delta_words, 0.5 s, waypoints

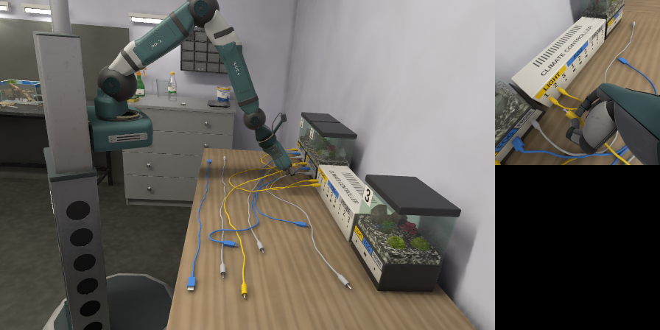R 187 413 1086, 45 64 62, 35 51 -78, 0, tips 19 36 106, 19 55 108, 7 45 63. Base. Camera 491, 3 35 94, 100 -8 0

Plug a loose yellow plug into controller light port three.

R right 63 down 44 near 65 tipaway 6 cw 15 tipleft 8t502522485i505479482m500500500 B500500500
